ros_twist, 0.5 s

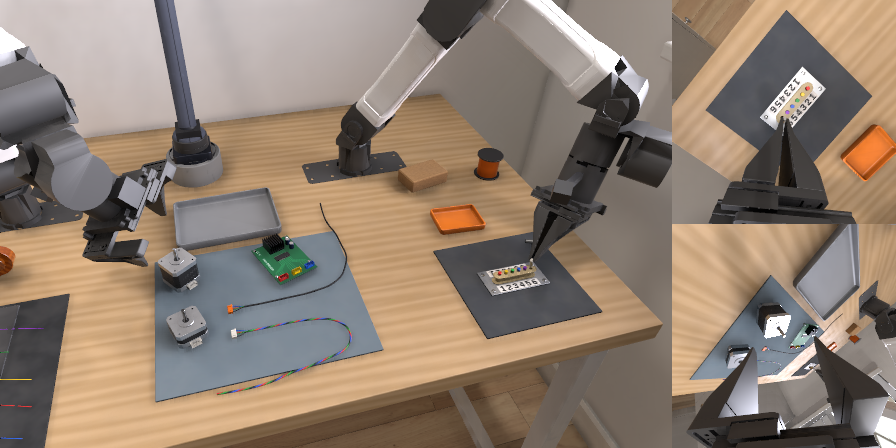R 293 -68 898, -12 58 -81, -81 41 42, 75. L 415 471 844, 20 -33 -92, -87 -49 -1, 3. Camera 878 38 1362, -74 20 -64, 26 96 0

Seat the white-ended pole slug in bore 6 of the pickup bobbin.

right_twist: {linear: {x: 0.000, y: 0.000, z: 0.000}, angular: {x: 0.00, y: 0.00, z: 0.00}}
right_gripper: {position: 0.075}
left_twist: {linear: {x: 0.006, y: -0.002, z: -0.003}, angular: {x: -0.14, y: -0.08, z: 0.02}}
left_gripper: {position: 0.000}
